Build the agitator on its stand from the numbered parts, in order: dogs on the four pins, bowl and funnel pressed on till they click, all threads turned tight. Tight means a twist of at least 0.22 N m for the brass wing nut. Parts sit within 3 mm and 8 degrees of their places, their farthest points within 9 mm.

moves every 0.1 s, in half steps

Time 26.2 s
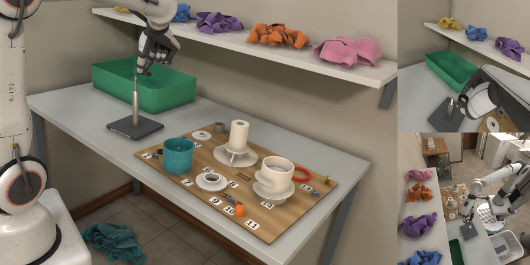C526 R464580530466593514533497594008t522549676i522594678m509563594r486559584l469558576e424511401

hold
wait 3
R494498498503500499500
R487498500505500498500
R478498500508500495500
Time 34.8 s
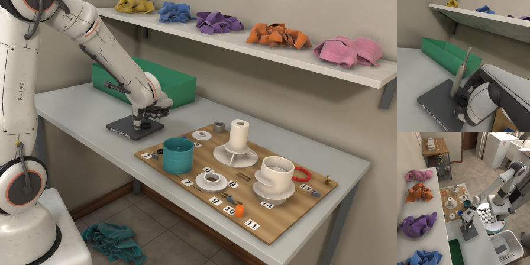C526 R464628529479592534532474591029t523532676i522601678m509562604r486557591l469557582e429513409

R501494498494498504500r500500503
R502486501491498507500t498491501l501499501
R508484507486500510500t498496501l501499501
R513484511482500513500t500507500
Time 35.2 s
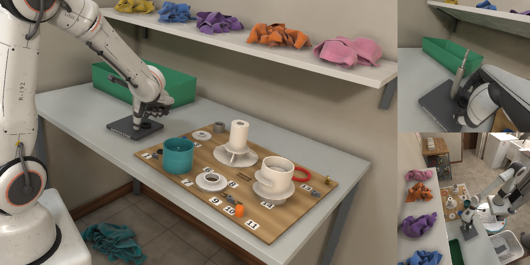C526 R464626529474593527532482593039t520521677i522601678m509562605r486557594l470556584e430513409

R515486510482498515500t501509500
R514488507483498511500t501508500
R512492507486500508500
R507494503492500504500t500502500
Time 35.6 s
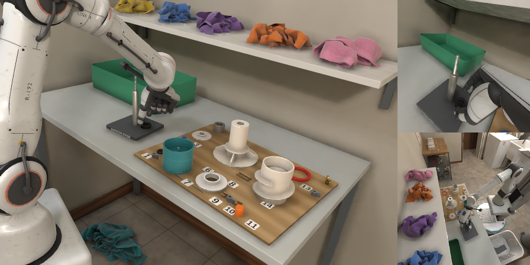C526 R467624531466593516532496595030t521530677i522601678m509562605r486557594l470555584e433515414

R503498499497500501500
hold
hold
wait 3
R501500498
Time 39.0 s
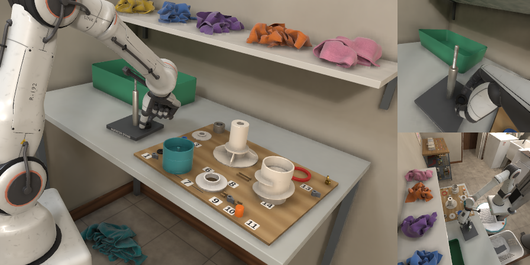C526 R467630531465593514532498595019t522539677i521595678m510562595r486558586l470558577e435516417

Rt500504499i501496499
R501492496
R501482496
R499466497
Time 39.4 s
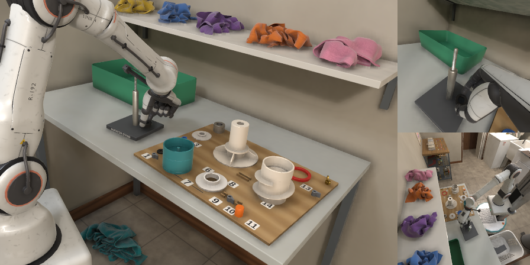C526 R467627531465593514533498595019t522539676i522595678m510563596r486559585l470558577e435516416

R499452497
R499434497
R501418498
R501410498
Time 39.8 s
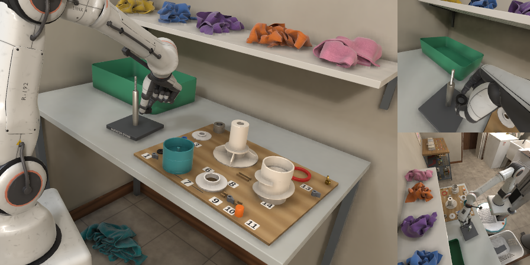C526 R467612531465593514533498594019t522539676i522595678m510563596r486559585l470558577e431514411

R499410497t500505499i500495499m499500499
R499408497t500506499i500494499m500500498r499501498l500500499
R499408497t500507499m500500497r499501497l500500498
R501416498i500493499m500501496r500501497l500501497
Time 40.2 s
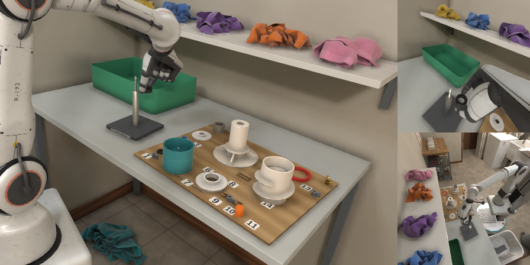C526 R467593531465593514533498594018t522539677i521595678m509563593r486559583l469558575e427512405

R501426498i501493499r500501497
R498442499t500507498i501492498m500501497r500501497l500501498
R493454502t500508498r500501498
R483470504
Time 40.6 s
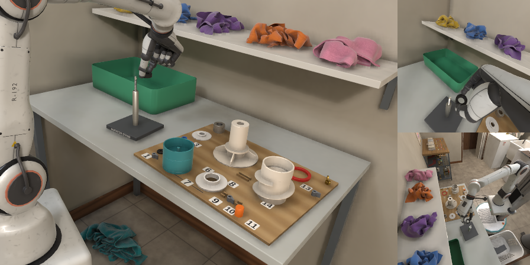C526 R466581531465593514533498594019t522539676i521594678m509564590r486560580l469559573e426512404

R474486507
R467496509
R466498511
R471508508502500501500
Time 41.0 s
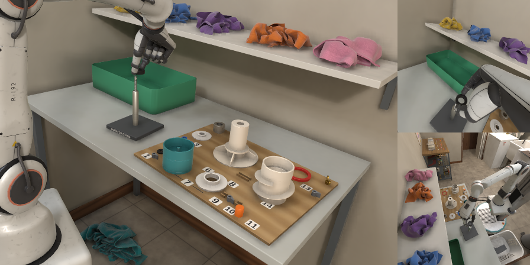C526 R460580534465593514533498595019t521539676i521594678m509564590r486561580l469559573e425512403

R481522506
R489532502
R496536499
R500534496
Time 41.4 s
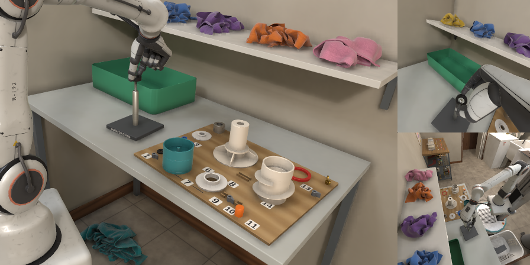C526 R457588535465593514532498595019t521539676i521594678m509564590r486561580l469559573e425512403

R501522496
R501510498
hold
hold
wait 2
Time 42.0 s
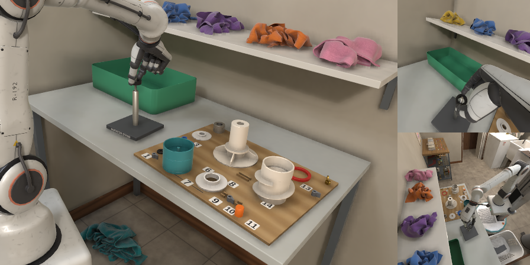C526 R457590535465592514533498594019t521539676i521594678m509564590r486561580l469559573e425512404

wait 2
R500504496
R500510496
R499514497
R501516498
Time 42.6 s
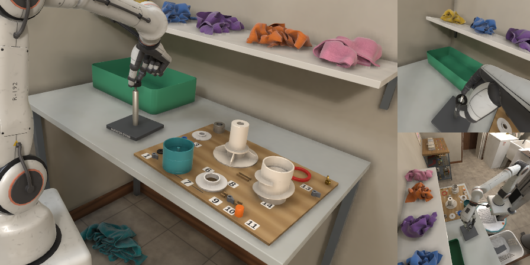C526 R457592535465592514533498595019t521539676i521594678m509564590r486561580l469559573e425512404

R501516498
R501514496
R500514496
R499516497
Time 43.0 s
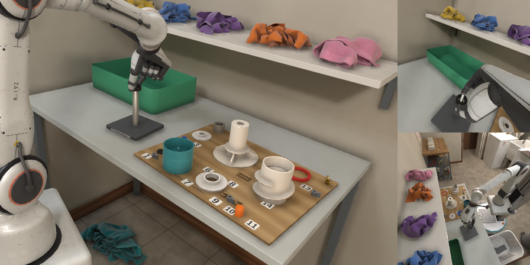C526 R457596534465592514533498595019t521539676i521594678m509564590r486561580l469559573e425512405

R499520497
R501526498
R501540498503500499500
R501556498
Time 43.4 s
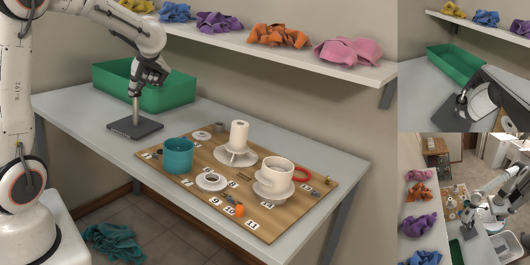C526 R457603535465592515532497595019t521539676i521594678m509564590r486561580l469559573e426512406

R501566496
R501570496503500499500
R499572497
R499568497
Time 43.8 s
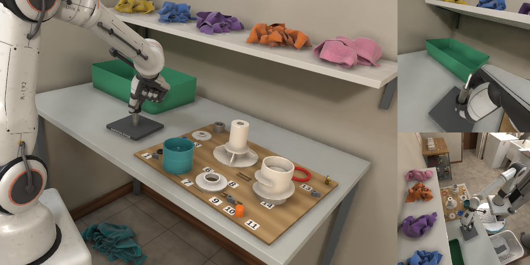C526 R457618534465592516532496595019t521539677i521594678m509564590r486561580l469559573e429514411

R501558496503502499500
R501546496
R501528498
R501514498
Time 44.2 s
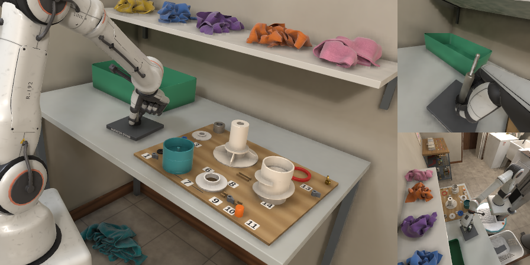C526 R457629534466592517533495594019t522539677i521594678m509564590r486561580l469559573e432515416

R499504497
Rt499507498i501494499l501500500
Rt499508498i501493499
hold
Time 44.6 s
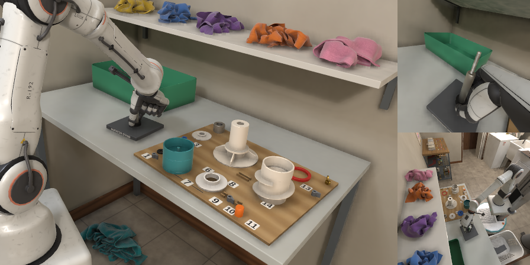C526 R457629534466592517533495594019t522539676i521594678m509564590r486561580l469559573e432515416

Rt500506499i501494499
R501500498500504500500t500502500i500498500
R501500498500508500500t500499500i500501500
R499500497500510500500t500499500i500501500
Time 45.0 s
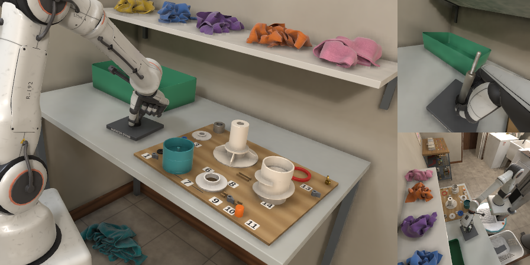C526 R457629534466592517535495593020t522539676i521595678m509564590r486561580l469559573e431515415

R499500497500510500500t500498500i500502500
Rt500497500i500502500
Rt500496500i500503500
Rt500495500
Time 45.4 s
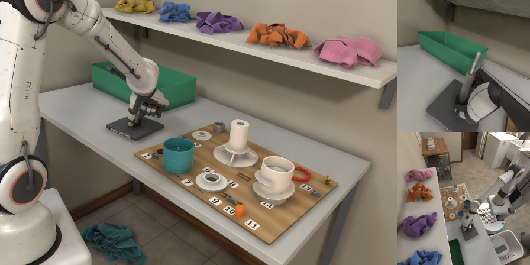C526 R457630534467592519540496592023t522537676i521598678m509564590r486561580l469559573e430515415

hold
R499496497t499496500
R500488496t499493501i500503500m500498507r500499502l500499502
R505476498m500499508r500497509l501497508
